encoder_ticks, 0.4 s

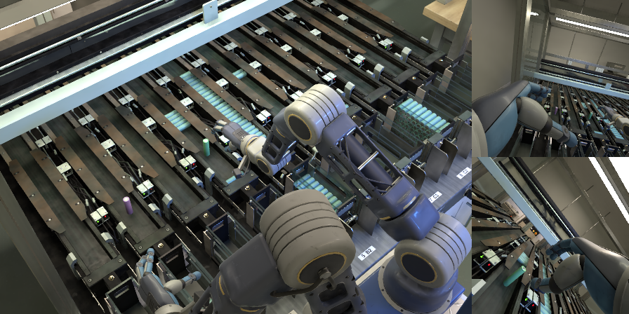R joints -8 57 -8 104 0 -56 7, 866 -101 138, 63 2 -78, 78 3 63, 50, tips 13 8 104, 20 71 105, 5 70 105, -8 34 55. L joints 60 9 -10 140 83 79 -81, 486 303 376, 47 -78 -42, -88 -46 -13, 81, tips 13 10 103, 18 -89 104, 3 -89 105, -11 -90 102. Torso joints 675. Camera 14 509 1260, 52 -40 -75, -63 -78 -2
1955,2692,1952,3228,2043,1409,2131,50,13,8,104,20,71,105,5,70,105,-8,34,55,2733,2154,1935,3644,2991,2950,1132,81,13,10,103,18,-89,104,3,-89,105,-11,-90,102,675

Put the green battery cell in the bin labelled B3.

1964,2758,1955,3109,2046,1449,2131,50,13,8,104,20,71,105,5,71,105,-8,34,55,2733,2154,1935,3644,2991,2950,1132,81,13,10,103,18,-89,104,3,-89,105,-11,-90,102,675
